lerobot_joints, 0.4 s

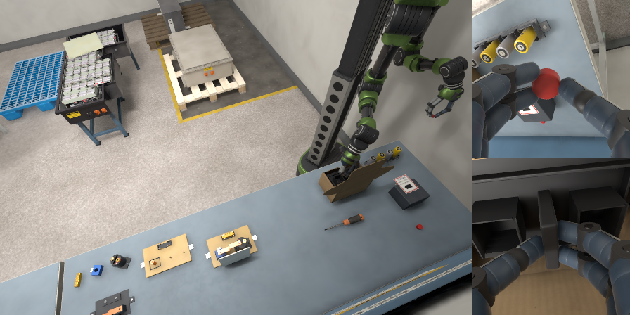R joints 66 -15 113 -20 -65 -122, 224 -553 133, 27 -4 -96, 42 90 8, 6, tips 0 -12 144, 12 11 146, -12 11 146. L joints -44 -5 125 -25 -97 -103, 371 -44 258, 1 -37 -93, 82 53 -20, 15, tips 0 14 145, 12 -18 147, -12 -18 147. Torso joints 826. Base. Camera 304 -1338 1196, -45 37 -82, 72 69 -7
{"right_j1.pos": 66.4, "right_j2.pos": -15.2, "right_j3.pos": 112.9, "right_j4.pos": -19.8, "right_j5.pos": -65.1, "right_j6.pos": -122.1, "right_grip.pos": 4, "right_thumb_x.pos": 0.0, "right_thumb_y.pos": -12.2, "right_thumb_z.pos": 143.9, "right_index_x.pos": 11.5, "right_index_y.pos": 10.6, "right_index_z.pos": 146.4, "right_middle_x.pos": -11.5, "right_middle_y.pos": 10.6, "right_middle_z.pos": 146.3, "left_j1.pos": -43.8, "left_j2.pos": -5.3, "left_j3.pos": 125.5, "left_j4.pos": -24.8, "left_j5.pos": -97.2, "left_j6.pos": -103.2, "left_grip.pos": 12, "left_thumb_x.pos": 0.0, "left_thumb_y.pos": 14.2, "left_thumb_z.pos": 145.3, "left_index_x.pos": 11.5, "left_index_y.pos": -17.7, "left_index_z.pos": 147.0, "left_middle_x.pos": -11.5, "left_middle_y.pos": -17.6, "left_middle_z.pos": 146.6, "t1.pos": 825.5, "forward.pos": 0.0, "left.pos": 0.0, "turn_left.pos": 0.0}

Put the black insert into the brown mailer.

{"right_j1.pos": 66.3, "right_j2.pos": -14.7, "right_j3.pos": 102.6, "right_j4.pos": -21.9, "right_j5.pos": -55.8, "right_j6.pos": -117.9, "right_grip.pos": 0, "right_thumb_x.pos": 0.0, "right_thumb_y.pos": 9.0, "right_thumb_z.pos": 132.9, "right_index_x.pos": 11.5, "right_index_y.pos": -9.5, "right_index_z.pos": 136.8, "right_middle_x.pos": -11.5, "right_middle_y.pos": -10.4, "right_middle_z.pos": 136.4, "left_j1.pos": -43.8, "left_j2.pos": -5.3, "left_j3.pos": 125.5, "left_j4.pos": -24.8, "left_j5.pos": -97.2, "left_j6.pos": -103.2, "left_grip.pos": 0, "left_thumb_x.pos": 0.0, "left_thumb_y.pos": 5.8, "left_thumb_z.pos": 142.3, "left_index_x.pos": 11.5, "left_index_y.pos": -9.7, "left_index_z.pos": 144.7, "left_middle_x.pos": -11.5, "left_middle_y.pos": -10.2, "left_middle_z.pos": 144.3, "t1.pos": 825.6, "forward.pos": 0.0, "left.pos": 0.0, "turn_left.pos": 0.0}
